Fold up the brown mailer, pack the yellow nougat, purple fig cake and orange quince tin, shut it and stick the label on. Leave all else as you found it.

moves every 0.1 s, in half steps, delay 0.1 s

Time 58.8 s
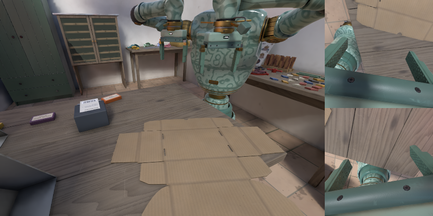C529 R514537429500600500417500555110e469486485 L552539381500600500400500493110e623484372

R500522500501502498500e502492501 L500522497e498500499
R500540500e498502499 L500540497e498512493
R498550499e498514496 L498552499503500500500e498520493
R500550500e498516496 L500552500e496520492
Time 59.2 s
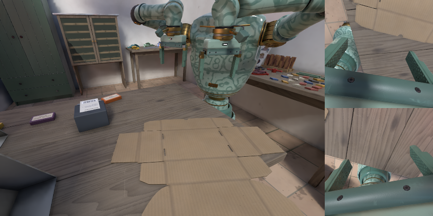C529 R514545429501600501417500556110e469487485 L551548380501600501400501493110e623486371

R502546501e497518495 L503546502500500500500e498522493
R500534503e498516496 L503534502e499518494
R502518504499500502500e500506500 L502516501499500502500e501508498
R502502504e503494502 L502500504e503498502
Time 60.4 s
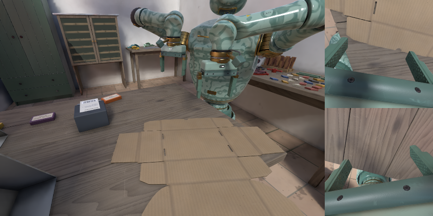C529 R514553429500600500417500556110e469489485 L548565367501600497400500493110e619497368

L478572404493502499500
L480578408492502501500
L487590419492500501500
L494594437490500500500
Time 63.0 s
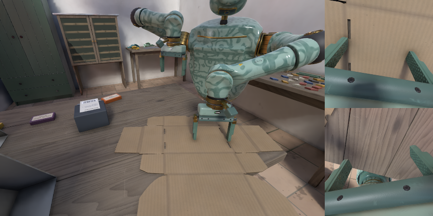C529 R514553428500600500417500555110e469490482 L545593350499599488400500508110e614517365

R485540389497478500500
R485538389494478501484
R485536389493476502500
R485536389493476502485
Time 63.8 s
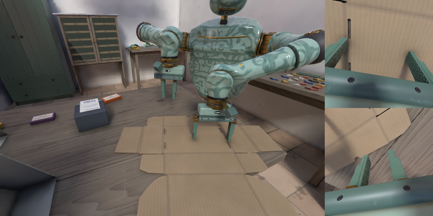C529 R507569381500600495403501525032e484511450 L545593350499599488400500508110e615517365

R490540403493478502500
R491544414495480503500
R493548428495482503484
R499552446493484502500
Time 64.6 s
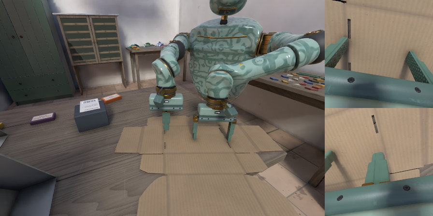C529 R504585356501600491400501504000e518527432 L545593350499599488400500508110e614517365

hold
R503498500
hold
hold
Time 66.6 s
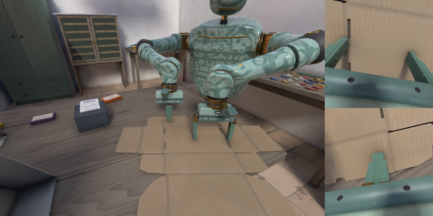C529 R508592382500598483400500500000e477526456 L545593350499599488400500508110e614517365

hold
hold
L498502499
R500508503 L498506499
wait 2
R503506505500502500500 L499506502500502500500
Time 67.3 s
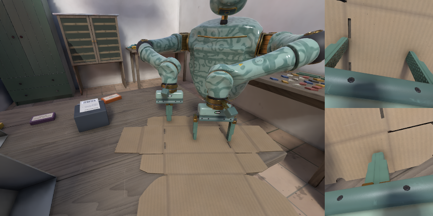C529 R508592382500598482400500500000e477527456 L546593350499599489400500508110e614517365

R506506512500504500500 L499506504500504500500
R510508523501508498500 L499504512500508500500
R513510533501510498500 L499506517500512500500
R515510540503512500500 L498506522500514500500
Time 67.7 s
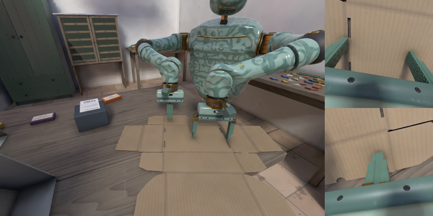C529 R509592386499598481400500505000e475526458 L545593352499599488401500514110e615517365

R518512545503516500500 L497506523500516500500
R520512546503516500500 L497506523500518500500
R519514548501516498500 L494506523500518500500
R515516545501518498500 L492506524501518498500
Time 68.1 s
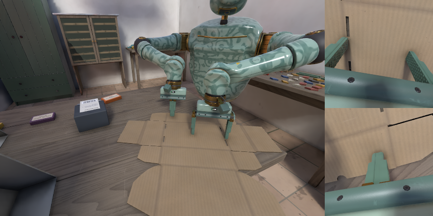C529 R513592394497598481401500517000e473523461 L545593356497599488403500525110e615517365

R515516545503518500500 L489506524501518498500
R515516545503516500500 L489506524501518498500
R515516545504516498500 L487508523500518500500
R514516544504518498500 L487506523500518500500
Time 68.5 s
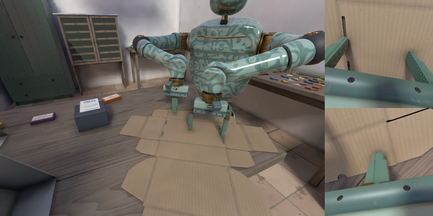C529 R516592402494598481404500529000e471521464 L542593361496599489407500537110e614518365

R512514543504518498500 L486506522501518498500
R512514543504516498500 L484506520501516498500
R510514539504516498500 L481506521500516500500
R510514536504518498500 L480506520500518500500
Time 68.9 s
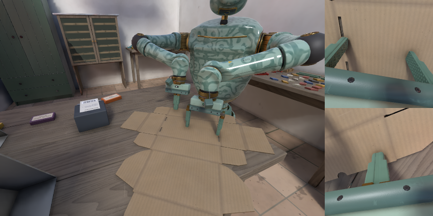C529 R518592409493598482409501541000e470519465 L539593365495599489412500548110e611519366

R510512536504518498500 L478506518500518500500
R507512533504516498500 L478504516500516500500
R507512531503514500500 L478504516500516500500
R503512525503512500500 L480502512500514500500
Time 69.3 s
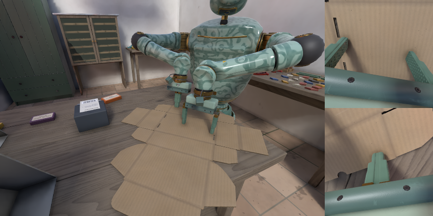C529 R519592415491598483414501552000e470518466 L535593368494599490419501559109e608520367

R502510520506510499500 L486502512500510500500
R500510516 L491502505500506500500
R501510511503502500500 L495502503
hold
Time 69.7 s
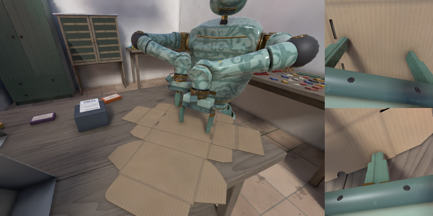C529 R520592417490598484417501555000e470517466 L533593370493599491422500563110e606520367

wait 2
L500504500
L500506500
L497506498
L490506497
L484504495
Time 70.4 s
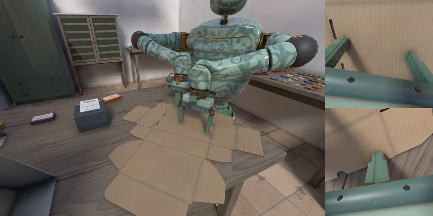C529 R520592417490598485417500556000e470517466 L532593370493599491422500563110e605520368

L477504494
L472504493
L472502493
L472502493
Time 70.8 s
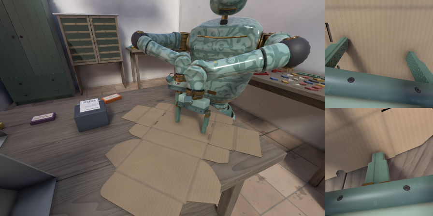C529 R520592417490598485417500556000e470517466 L528593369494599492422500563110e602521369

L471502495
L474502497
L478502498
L486502499
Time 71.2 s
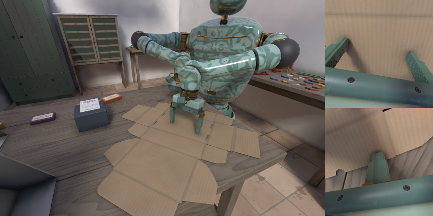C529 R520592417490598485417500556000e470517466 L522593368494599491422500563110e596523372

hold
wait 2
R500500503 L500498500
R499490504 L501492498
R499482507500496500500 L504486498
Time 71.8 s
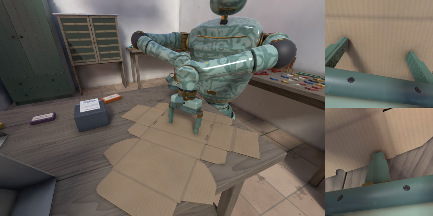C529 R520592418491599486417500556000e469516467 L521593368494599491422500563110e596522372

R501476508502488501500 L511482499499498502500
R504478508503468502500 L526486493500488500500
R504480508506448502511 L542494485501478498500
R502480504508438503500 L549500483501474498500
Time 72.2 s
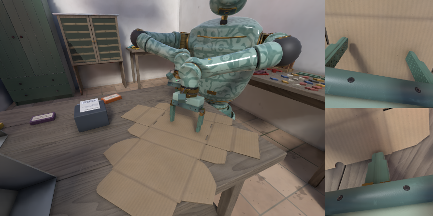C529 R520588419492599485409499541000e468514469 L525590367494599491419500558110e600520370

R501480498509438505521 L545502485498476499500
R502486491509438505500 L527508491498484499500
R501490486508438503519 L512516497
R501494483508438503500 L502520501
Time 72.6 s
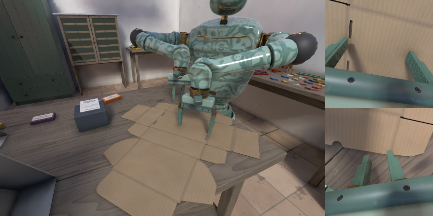C529 R520584418495599488400495495045e468515469 L533592364496599489411501546110e605519368

R502496481508438503518 L500518500
R500498480506438505500 L502516501
R499500479505438504519 L502520501
R499500479508438503500 L502522501
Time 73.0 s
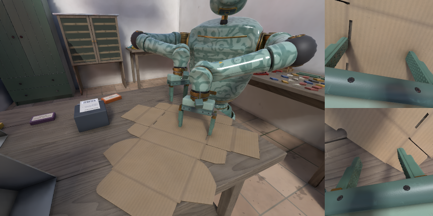C529 R520583415497600491411493456067e469517467 L533593364495599489411501546110e605520368

R499500479508438503504
R499500479508438503500
R499500479506442502500e510522485
R500500487503464502500
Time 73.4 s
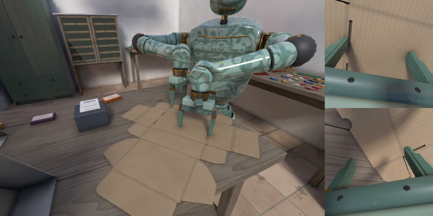C529 R520583410498600496445495417090e471522463 L533593364495599489411501546110e605520368

hold
hold
R498500499
hold
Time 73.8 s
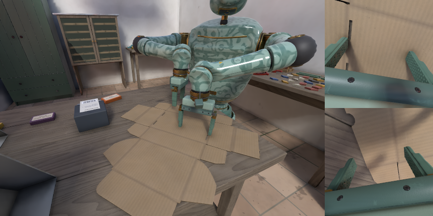C529 R520583409498600496454495412090e472522463 L533593364495599489411501546110e605520368

R497500498
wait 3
L502526501
L502530501
hold
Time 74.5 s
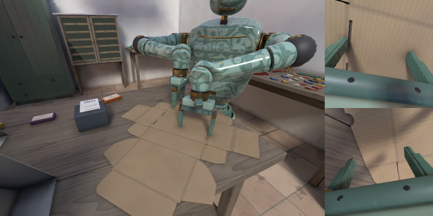C529 R520583409498600496453495412090e472522463 L533593364495599489411501546110e605520368

R498502496
hold
hold
hold
R517526488500498500500
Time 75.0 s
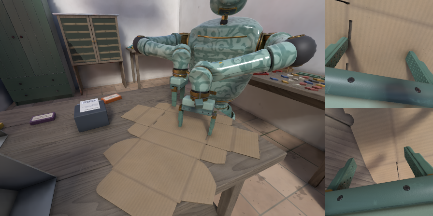C529 R520583409498600496453495412090e472522463 L533593364495599489411501546110e605520368

R533548480
R527548485
R509534495
R498526499
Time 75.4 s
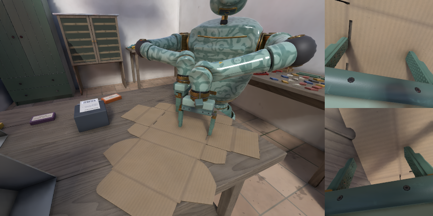C529 R525591406497600496454495411090e475528458 L533593364495599489411501546110e605520368

R497520498
R498512499
hold
R498512499
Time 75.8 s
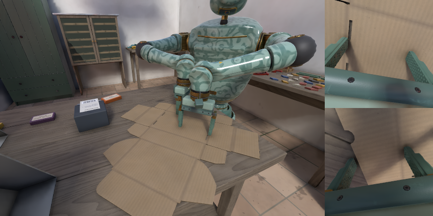C529 R525593406498600496454496411090e475529459 L533593364495599489411501546110e605520368

hold
hold
R495510493
R492504484
R489500479
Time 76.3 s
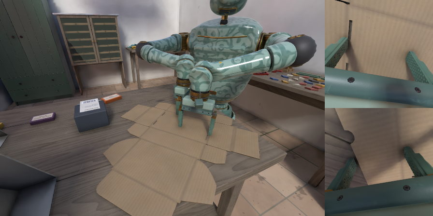C529 R525593406499600497454497411091e476529458 L533593364495599489411501546110e605520368

hold
R493500492
hold
hold
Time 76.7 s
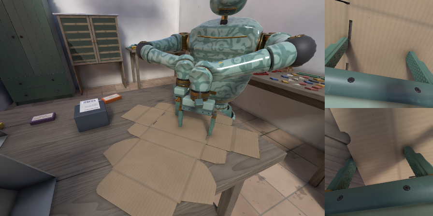C529 R524593405498600497454496411092e476529458 L533593364495599489411501546110e605520368

R495502491
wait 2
R493496492
R492490491
R492484491
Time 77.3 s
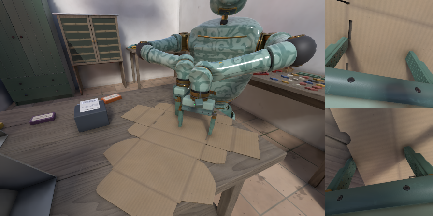C529 R524592405498600497454496411092e476528458 L533593364495599489411501545110e605520368

R493482489
R493478489
R493474487
R491474485
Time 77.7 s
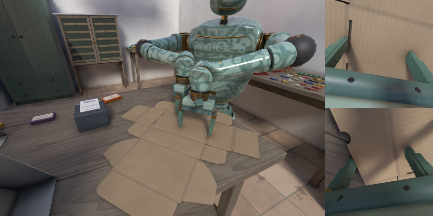C529 R524588404498600497454496411092e475526458 L533593364495599489411501545110e605520368

R491476483
R491484485
hold
R495498491
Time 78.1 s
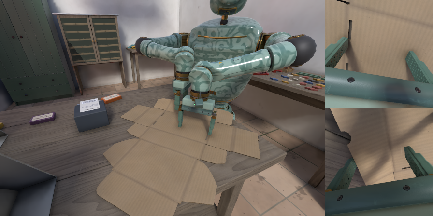C529 R523584403498600497454496411092e476523458 L533593364495599489411501545110e605520368

hold
hold
R502512504
R506524515
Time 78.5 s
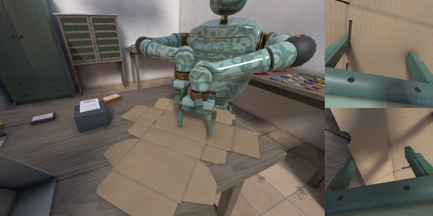C529 R523585403498600496454496411091e475524458 L533593364495599489411501545110e605520368

R508534516
R506534512
R502526501 L502530501
R498516496
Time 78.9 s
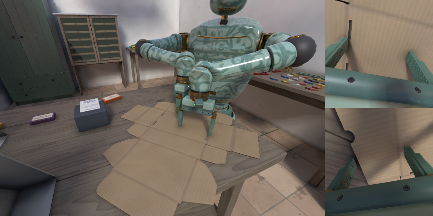C529 R524591406498600496454495411090e475528459 L533593364495599489411501545110e605520368

R496508492 L502530501501502498500
R495504491
R495502491
R496500492
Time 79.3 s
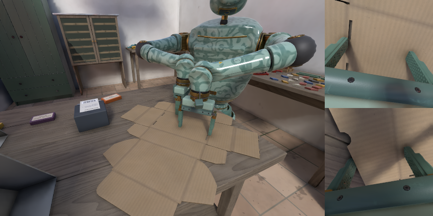C529 R524592405498600496454495411091e475528458 L533593364495599489411501545110e605520368

R498496493
R496492492
R496488492
R495482491
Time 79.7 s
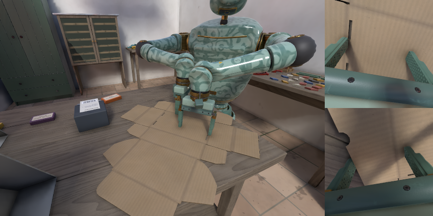C529 R524591404498600496454496411091e475527458 L533593364495599489411501545110e605520368

R495478491496500499500
R494474488492500497500
R493470487483500492500
R491464483476498489500
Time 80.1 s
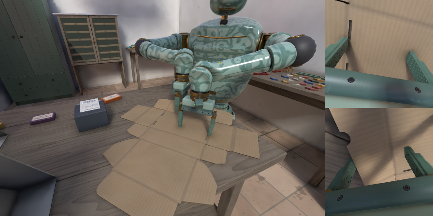C529 R523585403501600490455491411091e473526461 L533593364495599489411501545110e605520368

R489460481470496487500
R489460479467496484500
R487466475470494479500
R483470469477492474500
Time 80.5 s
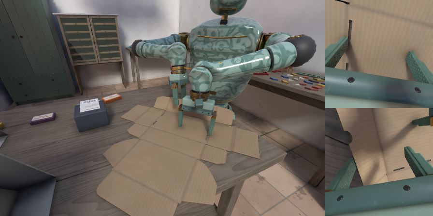C529 R521577399513594469456478413091e467529471 L533593364495599489411501545110e605520368

R480480464482492478500
R476490459482494484500
R476496456486498492500
R476498456491500498500
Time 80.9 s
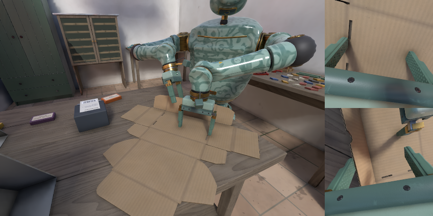C529 R517574392526588459456473414091e465534475 L533593364495599489411501545110e605520368

R478498457493500502500
R478502457492500504500
R476508459492500504500
R478514460492500504500
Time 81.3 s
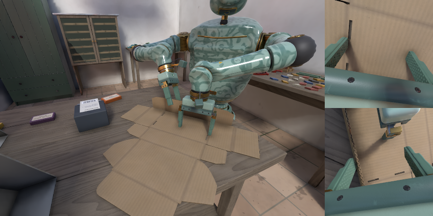C529 R513573384525586456457469415091e467535472 L533593364495599489411501545110e605520368

R478520463492500504500
R482522465493500505500
R484520475493502505500
R491514483
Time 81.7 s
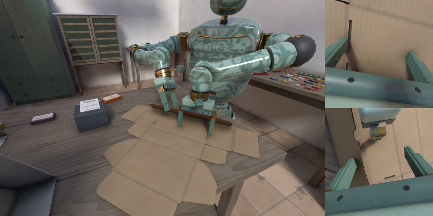C529 R510577378523585452457464417091e469538470 L533593364495599489411501545110e605520368

R493510489
hold
hold
hold
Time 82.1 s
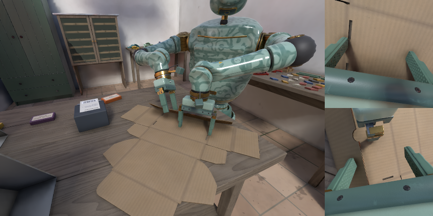C529 R510577377523585452457464417091e469538470 L533593364495599489411501545110e605520368

hold
hold
hold
hold
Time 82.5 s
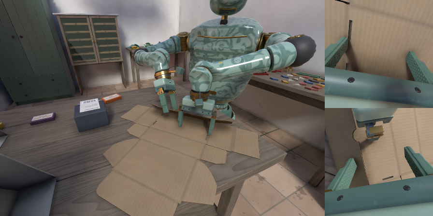C529 R510577377523585452457464417091e469539470 L533593364495599489411501545110e605520368

R502494507500500500500
R510486520503500500500
R513484528504500498500
R515488532505500497500
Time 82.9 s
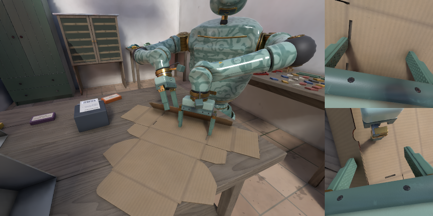C529 R512575381524585453457466416090e468537471 L533593364495599489411501545110e605520368

R517494534505500497500
R517498534507500498500
R518500535507500498500
R514498534505500497500
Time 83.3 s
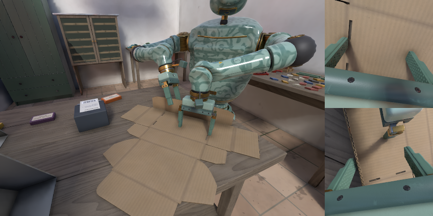C529 R516573389525587457456470415091e466535474 L533593364495599489411501545110e605520368

R499470530
R477444520502504497500
R443450498503528492500
R415476479507556485493
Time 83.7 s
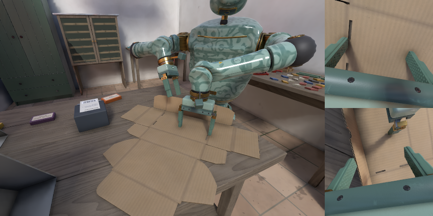C529 R511565393524587456448473419090e463530479 L533593364495599489411501545110e605520368

R403494468508568483500
R406502462508570483485
R413516452505572484500
R419530444505572484492
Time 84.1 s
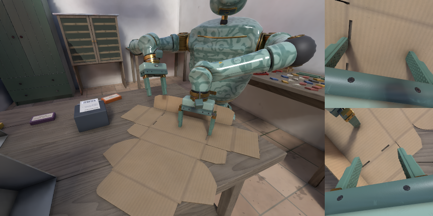C529 R491565385512587451412487455068e463528480 L533593364495599489411501545110e605520368

R427540440505572484500
R430544440505572484500
R434552441505572484500
R442560444507572485500
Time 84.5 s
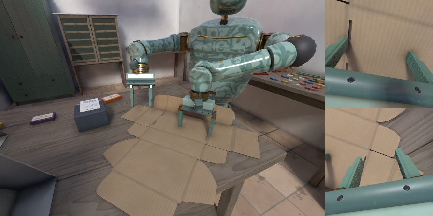C529 R476574373498588453400501506060e467530470 L533593364495599489411501545110e605520368

R459574455505564487500
R475582467503552490500
R488568483501530496500
R496544492
